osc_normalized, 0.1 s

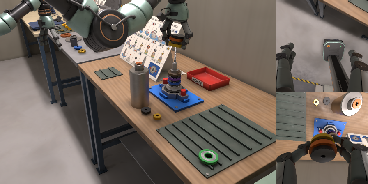R 576 -396 277, 14 4 -99, 16 99 6, 49, tips 0 -33 145, 12 33 146, -12 34 146. L 458 259 180, 0 0 -100, 0 -100 0, 126, tips 0 75 145, 12 -74 147, -12 -74 147. Base. Camera -168 -852 550, 66 58 -48, 64 -76 -3

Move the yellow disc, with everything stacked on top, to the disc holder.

[-0.066, -0.042, -0.040, -0.005, 0.030, -0.179, 0.46, 0.000, 0.000, 0.000, 0.000, 0.000, 0.000, 0.000, 0.000, 0.000, 0.000, 0.000, 0.000, 0.000, 0.000, 0.000, -1.00, 0.000, 0.000, 0.000, 0.000, 0.000, 0.000, 0.000, 0.000, 0.000, 0.000, 0.000, 0.000]
